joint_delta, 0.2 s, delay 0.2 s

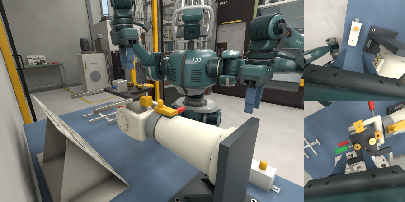R joints 131 15 -109 64 -51 101 72, 497 -91 358, 0 0 -100, 44 90 0, 44. L joints 103 59 -80 97 100 -110 113, 446 317 243, 0 -1 -100, 95 -31 0, 44. Torso joints 285. Base. Camera 969 290 417, -81 -49 -32, -50 86 -4

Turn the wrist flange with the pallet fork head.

R500533519528484511329500 L500501500501500501500500 B500500500
